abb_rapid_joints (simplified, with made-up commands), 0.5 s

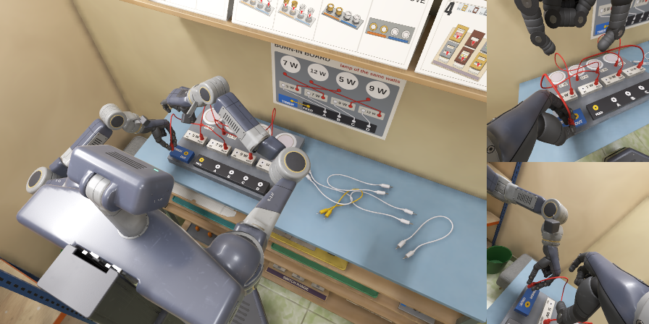R joints -5 90 -68 65 99 -62 -23, 454 227 269, 0 24 -97, 0 97 24, 41, tips 14 8 117, 15 85 117, 7 44 74, -10 40 66, -21 39 59. L joints 88 68 -78 113 85 -74 28, 411 273 135, -15 -43 -89, -99 3 15, 5, tips 15 -35 124, 24 -56 126, 6 -55 125, -10 -42 56, -22 -42 51. Torso joints 524. Base. Camera -112 -419 1202, 44 33 -83, 47 -88 -9
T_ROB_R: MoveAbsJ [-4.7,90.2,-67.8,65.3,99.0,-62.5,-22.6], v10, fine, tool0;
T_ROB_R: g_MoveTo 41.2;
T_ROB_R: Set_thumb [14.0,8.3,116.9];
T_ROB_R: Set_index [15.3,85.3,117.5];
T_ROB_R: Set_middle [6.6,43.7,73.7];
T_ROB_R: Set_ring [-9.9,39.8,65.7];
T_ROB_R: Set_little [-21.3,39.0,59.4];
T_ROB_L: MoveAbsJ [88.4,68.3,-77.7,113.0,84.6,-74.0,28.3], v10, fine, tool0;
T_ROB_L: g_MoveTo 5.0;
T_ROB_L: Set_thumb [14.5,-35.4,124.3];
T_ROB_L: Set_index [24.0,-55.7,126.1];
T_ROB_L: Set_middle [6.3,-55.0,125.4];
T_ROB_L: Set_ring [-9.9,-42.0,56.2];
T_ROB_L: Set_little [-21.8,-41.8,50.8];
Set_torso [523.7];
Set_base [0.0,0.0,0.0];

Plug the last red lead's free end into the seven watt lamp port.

T_ROB_R: MoveAbsJ [-3.4,93.6,-66.3,65.0,101.2,-67.1,-22.1], v80, fine, tool0;
T_ROB_R: g_MoveTo 41.4;
T_ROB_R: Set_thumb [14.5,8.3,116.9];
T_ROB_R: Set_index [15.3,85.5,117.3];
T_ROB_R: Set_middle [6.6,43.7,73.8];
T_ROB_R: Set_ring [-10.0,39.8,66.4];
T_ROB_R: Set_little [-21.2,39.1,59.8];
T_ROB_L: MoveAbsJ [88.5,68.1,-77.9,113.0,84.4,-73.9,28.2], v10, fine, tool0;
T_ROB_L: g_MoveTo 0.0;
T_ROB_L: Set_thumb [17.5,-48.4,120.3];
T_ROB_L: Set_index [22.1,-47.3,123.2];
T_ROB_L: Set_middle [5.8,-49.6,122.8];
T_ROB_L: Set_ring [-10.1,-42.6,55.7];
T_ROB_L: Set_little [-21.4,-41.5,51.0];
Set_torso [525.2];
